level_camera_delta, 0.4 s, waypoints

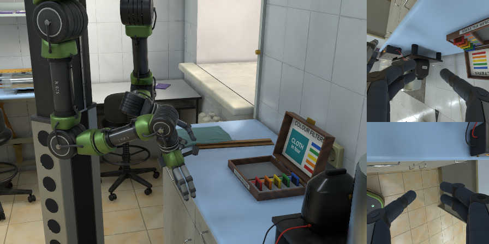R 16 633 1135, 36 85 -39, 20 -48 -85, 39, tips 0 -28 145, 12 28 146, -12 28 146. L 18 555 1380, 69 51 -51, 61 -3 79, 39, tips 0 29 145, 12 -28 146, -12 -27 146. Base. Camera 759, 0 33 94, 100 -1 0

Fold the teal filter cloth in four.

R508486500504509502501t500499500i500501500m500501500 L433473503443481540500t500500500i500500500m500500500 B500500500
